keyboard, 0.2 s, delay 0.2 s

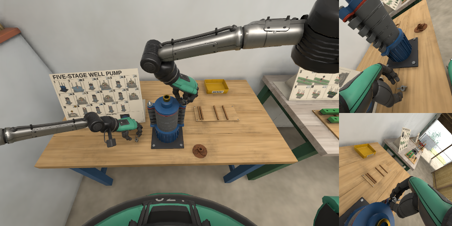R 55 358 352, 0 100 0, 98 0 22, 8, tips 15 35 123, 24 56 125, 7 60 125, -10 42 56, -22 42 51. L -178 574 311, 0 100 -1, -81 0 -58, 28, tips 15 -25 125, 24 -68 125, 6 -68 125, -10 -40 66, -22 -39 60. Base. Head 0 49. Camera 625, 0 78 63, 100 0 0

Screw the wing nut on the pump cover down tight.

R> z2 thumb -4 -15 4 index 2 9 3 middle 1 11 4 ring 0 -1 0 L> x1
